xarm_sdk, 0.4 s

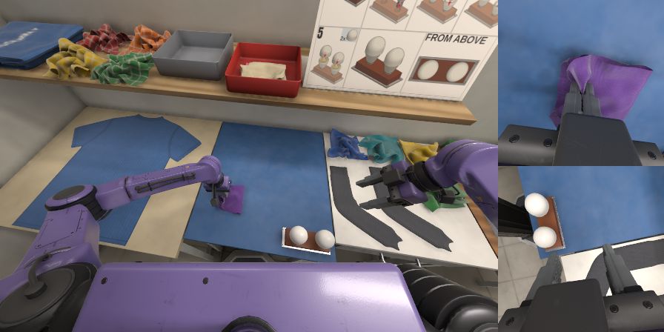R 310 -336 245, 8 41 -91, 98 -20 0, 60. L 409 108 16, -1 -14 -99, -7 -99 14, 6. Base. Head 0 57. Camera 119 -1 696, 54 0 -84, 0 -100 0
right.set_servo_cartesian([310.1, -336.2, 245.1, -179.9, -24.5, 78.6])
right.set_gripper_position(538)
left.set_servo_cartesian([408.5, 108.3, 15.5, 172.1, -0.1, -4.3])
left.set_gripper_position(56)
base.move(0.0, 0.0, 0.0)
head.move(0.0, 57.4)

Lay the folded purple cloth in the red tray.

right.set_servo_cartesian([310.3, -335.9, 245.2, -179.9, -24.5, 78.6])
left.set_servo_cartesian([407.6, 111.3, 12.4, 172.1, -0.1, -4.3])
left.set_gripper_position(192)
head.move(0.1, 57.4)
